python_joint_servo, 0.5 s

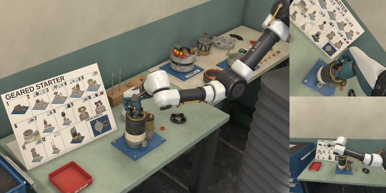R joints 35 1 65 -38 -88 66, 563 -346 177, -4 -7 -100, 34 -94 5, 9, tips 16 29 124, 15 62 125, 7 43 70, -10 41 62, -22 40 56. Torso joints 449. Base. Camera 1197 760 1107, -44 -71 -56, -86 50 5
arm.servo_j([0.610, 0.016, 1.138, -0.657, -1.535, 1.152])
arm.gripper.move(0.009)
arm.move_thumb(0.016, 0.029, 0.124)
arm.move_index(0.015, 0.062, 0.125)
arm.move_middle(0.007, 0.043, 0.070)
arm.move_ring(-0.010, 0.041, 0.062)
arm.move_little(-0.022, 0.040, 0.056)
torso.move(0.449)
base.move(0.000, 0.000, 0.000)

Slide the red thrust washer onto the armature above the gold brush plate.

arm.servo_j([0.597, 0.040, 1.236, -0.566, -1.567, 1.127])
arm.move_index(0.015, 0.063, 0.125)
arm.move_middle(0.007, 0.044, 0.074)
arm.move_ring(-0.010, 0.041, 0.065)
arm.move_little(-0.022, 0.040, 0.058)
